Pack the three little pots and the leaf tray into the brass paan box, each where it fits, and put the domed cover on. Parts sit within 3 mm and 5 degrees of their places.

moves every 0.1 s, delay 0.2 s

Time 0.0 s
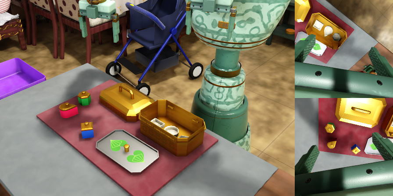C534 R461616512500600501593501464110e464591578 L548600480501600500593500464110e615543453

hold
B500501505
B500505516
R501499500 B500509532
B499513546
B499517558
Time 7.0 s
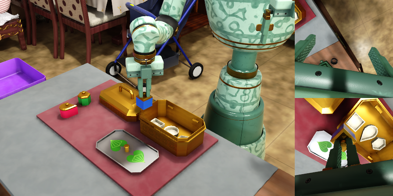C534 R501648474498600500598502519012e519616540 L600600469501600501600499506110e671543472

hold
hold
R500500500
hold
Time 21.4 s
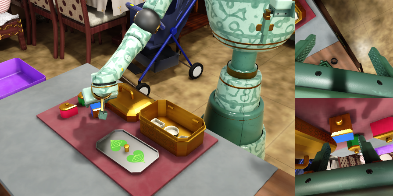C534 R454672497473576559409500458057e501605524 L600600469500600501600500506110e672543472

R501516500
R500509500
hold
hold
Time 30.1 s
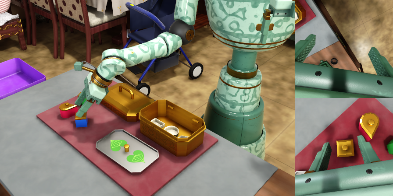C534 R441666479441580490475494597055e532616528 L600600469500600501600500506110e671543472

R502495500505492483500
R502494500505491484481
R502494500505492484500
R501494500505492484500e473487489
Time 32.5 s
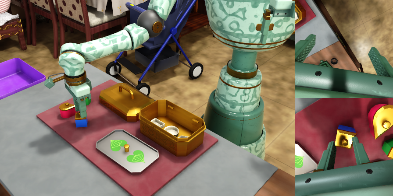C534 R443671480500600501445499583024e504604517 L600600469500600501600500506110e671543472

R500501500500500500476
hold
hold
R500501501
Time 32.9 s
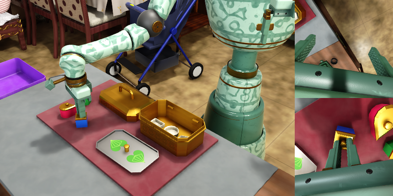C534 R443672480500600501445499584012e504604516 L600600469500600501600500506110e672543472

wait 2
R501492501
R503482501500499500500
R511471500500496500500
R523465499500493500500
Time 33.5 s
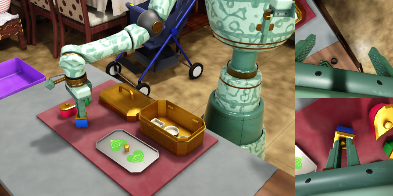C534 R443671480499600501445499584012e504604517 L600600469500600501600499506110e672543472

R535468497500490500500
R543476496500487499500
R548483496500485499500
R551488496500485499500
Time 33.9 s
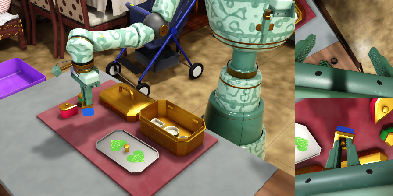C534 R453658479498600501437498578012e510609524 L600600469501600501600499506110e671543472

R551491496500485499500
R551492496500485499500
R551493495500485499500
R551495495500485499500
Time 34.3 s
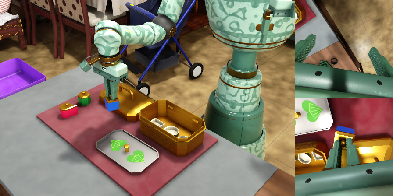C534 R474652477498600500421498561012e517614534 L600600469501600501600499506110e671543472

R550496496500486499500
R547498496500487499500
R536502497500490500500
R525504498500493500500
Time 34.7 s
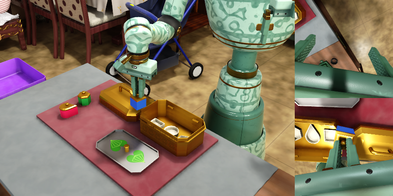C534 R497649475498600500409499542012e521616540 L600600469501600501600499506110e671543472

R512503499
R503501500
hold
hold
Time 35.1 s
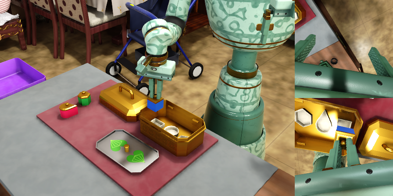C534 R508651475498600500405498532012e526617542 L600600469500600501600500506110e671543472

R501509501
R501520502
R501523502e519503500
R501523501500500500500
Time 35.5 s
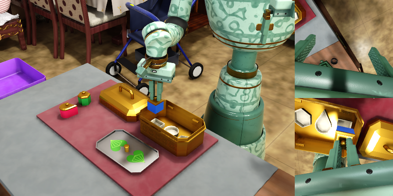C534 R508654475499600500405499532012e528618542 L600600469500600501600499506110e671543472

R500524501
R500523500
R501518500
R501513500
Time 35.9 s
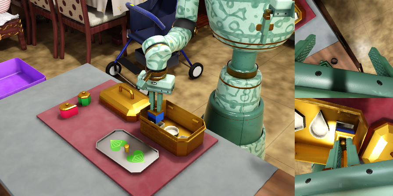C534 R508665475499600500405499532012e536619541 L600600469500600501600499506110e671543472

R500511501
R500509501
R500505500
hold
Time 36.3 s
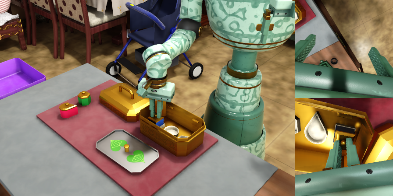C534 R508671475499600500405499532012e540619540 L600600469500600501600500506110e671543472

hold
hold
R500500500
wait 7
R500500500500500500512
hold
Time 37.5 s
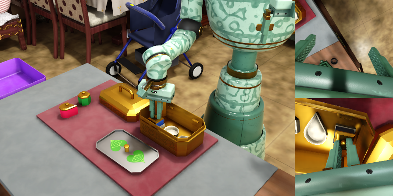C534 R508672475499600500405499532012e541619540 L600600469500600501600500506110e671543472

hold
hold
R500497500
R500488501
R499479501500502500500
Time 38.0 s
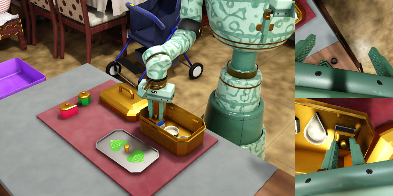C534 R508672475499600500405499532024e541619540 L600600469500600501600500506110e671543472

R497474501500506500500
R494472502500510500512
R490475503500515500500
R486479504500518500500
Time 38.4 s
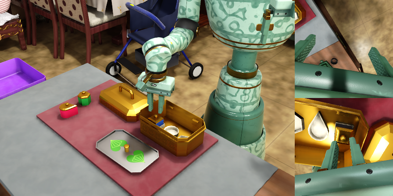C534 R508664475499600500407499536024e537619541 L600600469500600501600500506110e671543472

R482485505501518499500
R478491506501518499500
R476497506500518500500
R475500506500519500500
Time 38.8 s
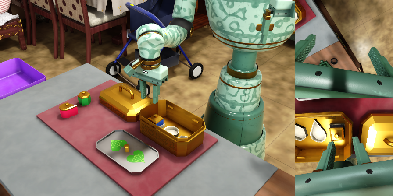C534 R502654477499600500419499559036e532618540 L600600469500600501600500506110e671543472

R476502507500518500500
R476503507500518500500
R476502506500519500500
R475502506501518501500
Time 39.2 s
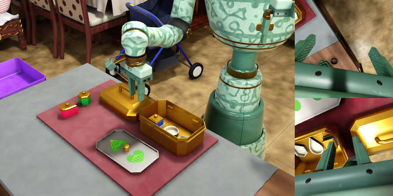C534 R491654479500600500439500579036e530618537 L600600469500600501600500506110e672543472

R475502507501518501500
R476503507500519500500
R476502507500518500500e492497490
R476502506500518500500e491497491
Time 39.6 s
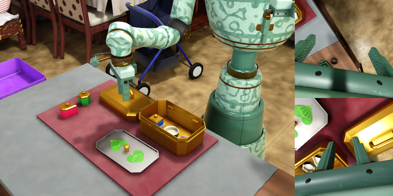C534 R480655482500600501464499593036e529617532 L600600469500600501600500506110e672543472

R475502506500518501500
R475502506500518501500
R476502507500519500500
R476502507500519500500
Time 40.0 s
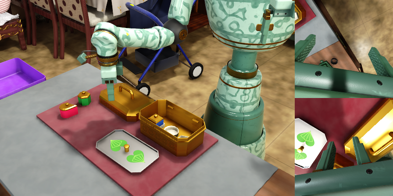C534 R469656485500600501492499600036e525615527 L600600469500600501600500506110e672543472

R475502506500518500500
R475502506501518500500
R476502507501518500500
R476502507500518501500
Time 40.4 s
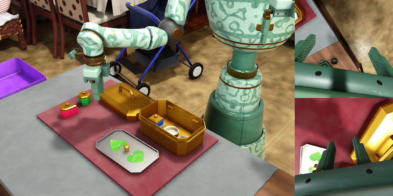C534 R457657487501600500521499598036e520612521 L600600469500600501600500506110e672543472

R476503506500518501500
R476503506500518500500
R475503506500518500500
R476503506500518501500
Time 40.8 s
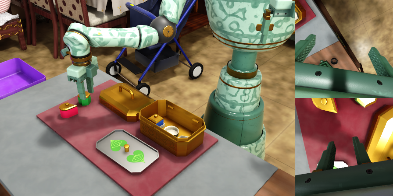C534 R447659490501600501547499588036e514608516 L600600469500600501600500506110e672543472

R477504506500519501500
R477506506501518500500
R480508505501514500500
R484508504500510501500
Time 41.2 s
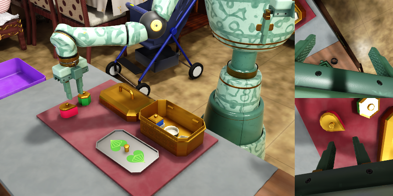C534 R436661493501600500571499571036e505602512 L600600469500600501600500506110e672543472

R492504502500505501500
hold
hold
hold
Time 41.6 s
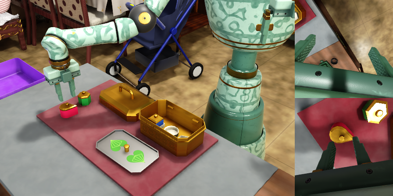C534 R429664494501600501581499559036e498597512 L600600469500600501600500506110e672543472

R499509499499500501500
R497518497
R497518497500500501500
R499514498500500501488
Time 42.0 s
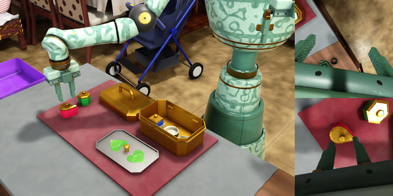C534 R429666494500600500581500559036e498597512 L600600469500600501600500506110e671543472

R500508499
R500504500
hold
hold
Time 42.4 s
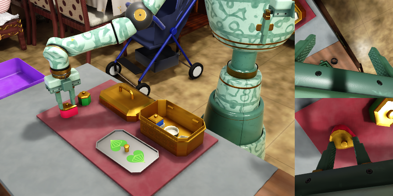C534 R428672493500600500581500559036e495595512 L600600469500600501600500506110e671543472

hold
R500502500500500500477
hold
hold
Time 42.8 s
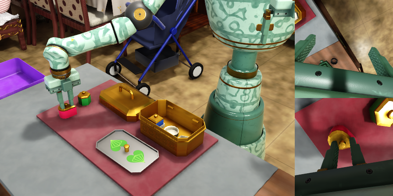C534 R428672493499600500581500559024e494595512 L600600469500600501600500506110e672543472

hold
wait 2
R502493500
R504484500500499500500
R508480499500495500500e514510500
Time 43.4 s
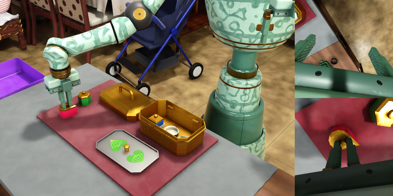C534 R428672493499600500581500559012e494595512 L600600469500600501600500506110e671543472

R512480497500490500500e515511502
R513484496500485500500e514510501
R513489496500482499500e512510502
R513491495500481499500
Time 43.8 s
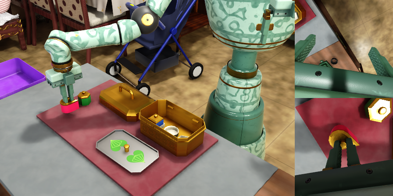C534 R431665492499600500576501565012e501599512 L600600469501600501600499506110e671543472

R514492495500481500500
R514493496500482500500
R515494496500482500500
R515494496499481500500
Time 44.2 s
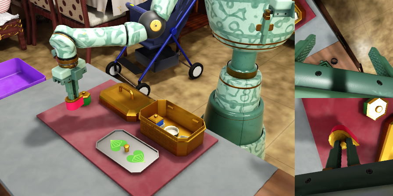C534 R437660490499600500555500584012e506604513 L600600469501600501600499506110e671543472

R515494495499481500500
R515495495500482500500
R515496495500482500500
R516496495500481499500e505506512
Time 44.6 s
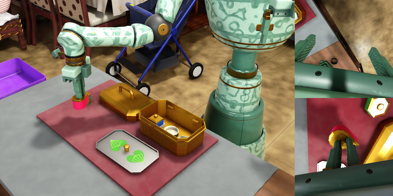C534 R444658488499600500528501596012e511607516 L600600469501600501600499506110e671543472

R515496495500481500500e504506513
R515496496500481500500
R516496495500482500500
R516497495500482500500
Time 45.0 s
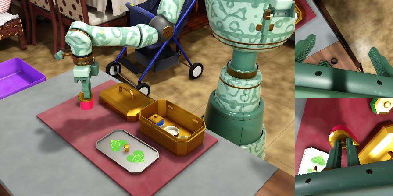C534 R450656485499600500499500600012e514610521 L600600469501600501600499506110e671543472

R515497495500481500500
R515497495500481499500
R516496495499482499500
R515496496499482500500
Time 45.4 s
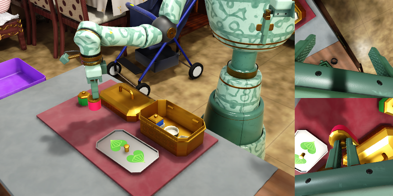C534 R457655483499600500471499596012e516612525 L600600469500600501600499506110e671543472

R516497495500481500500
R516497495500481500500
R515496495500481500500
R515497495500481500500
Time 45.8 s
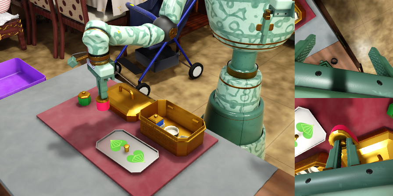C534 R464654481500600500444500583012e517614529 L600600469500600501600499506110e671543472

R516497495500482500500e496500511
R516496494499482499500
R515496495499481499500
R515496495500481500500
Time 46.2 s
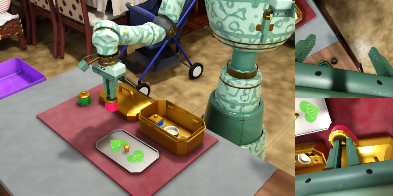C534 R472653479499600500423500563012e516614534 L600600469500600501600499506110e671543472

R515497495500482500500
R515497495500482500500
R516496495500481500500
R516496495500481500500
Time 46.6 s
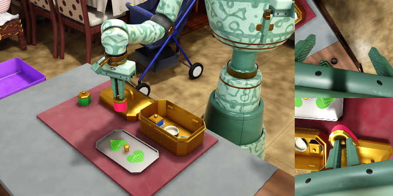C534 R478651476500600500408500538012e514614537 L600600469500600501600499506110e671543472

R516497495499482500500
R515497495499482500500
R515496495500481499500
R515496495500481499500
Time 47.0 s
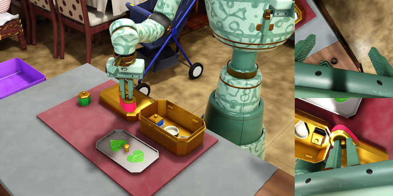C534 R485650474500600500401500510012e512613539 L600600469500600501600499506110e671543472

R516497495500482500500
R516497495500482500500
R516496495500481500500
R515496495499481500500
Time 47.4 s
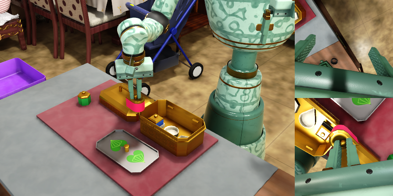C534 R492649472500600500402500481012e510612540 L600600469500600501600499506110e671543472

R515497495499482500500
R516497495500481500500e499499496
R516497494500481500500e500500494
R516498494500482499500
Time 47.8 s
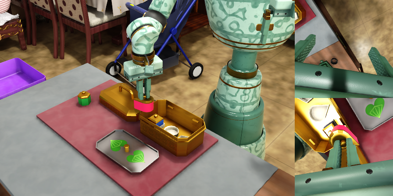C534 R499648469500600500411500454012e507611539 L600600469500600501600499506110e671543472

R515498495500482499500
R516498495500481500500
R516499495500481500500e504501494
R516499495500482500500e506502494
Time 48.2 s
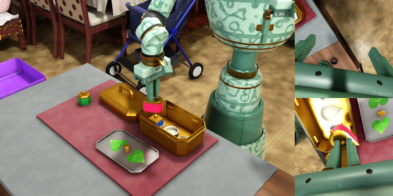C534 R506647467501600500429501430012e506611537 L600600469500600501600499506110e671543472

R516500495499482500500
R516502495499481500500
R515504495500482500500e507502494
R513507496500487500500e512505496
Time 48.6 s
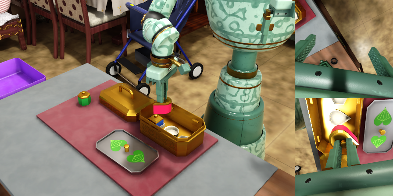C534 R513647465500600500451500413012e507611534 L600600469500600501600500506110e671543472

R510510497500492500500e512505498
R506507498e507503499
hold
hold
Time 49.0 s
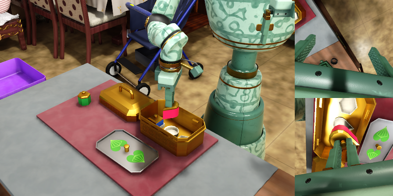C534 R519650463500600500471500404012e511612532 L600600469500600501600499506110e671543472

hold
R499509503e511505505
R498519504e523509508
R499523505e524509508
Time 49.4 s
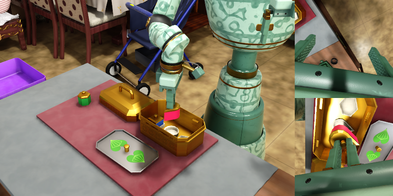C534 R519651463500600500471500404012e512612532 L600600469500600501600499506110e671543472

R499524504e524507506
R500524502e527507503
R500522501e523505501
R500518501
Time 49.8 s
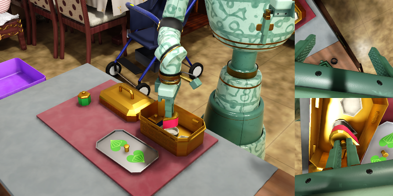C534 R519662464501600500471500404012e522616535 L600600469500600501600499506110e671543472

R500514500
R500511500
R500509501
R500505501
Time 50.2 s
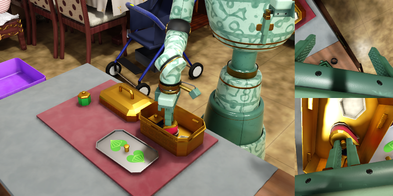C534 R519670464500600500472500404012e530617535 L600600469500600501600500506110e671543472

hold
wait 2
R500501501500500500512
hold
hold
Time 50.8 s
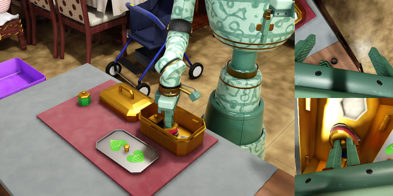C534 R519672464500600500471500404012e531618535 L600600469500600501600500506110e672543472

hold
R499495501
R497485502
R488478507500503500500
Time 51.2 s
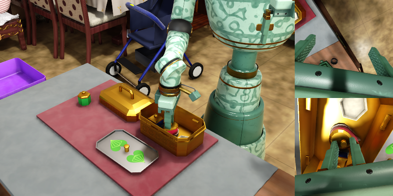C534 R519672464500600500471500404024e531618536 L600600469500600501600500506110e671543472

R476476516500507500500
R466479522500510500512
R460487525501513500500e491498515
R457494528501514500500e497499514
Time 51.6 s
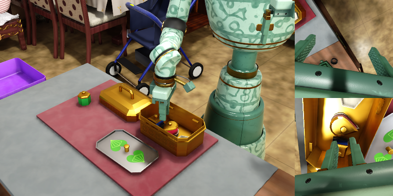C534 R513663468500600500466500406024e524617539 L600600469500600501600500506110e671543472

R458498528500514500500
R457500528500514500500e497500510
R456501528501514500500e499500505
R456501529501514500500e496499504
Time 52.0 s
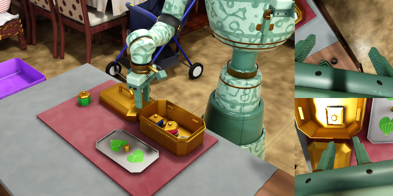C534 R495660479500600500448500415036e521616546 L600600469500600501600500506110e672543472

R457500528501514501500e496499500
R457501528501514501500e496499496
R457501528501514501500
R457501528500514501500
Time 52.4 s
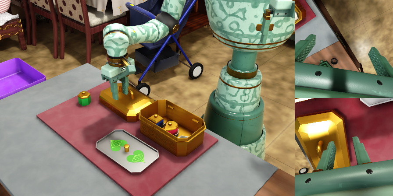C534 R475660491501600500431501428036e519616547 L600600469500600501600500506110e672543472

R457501528500514501500e488496490
R458502527501514500500e487495486
R459504526501514500500
R465506522501511501500
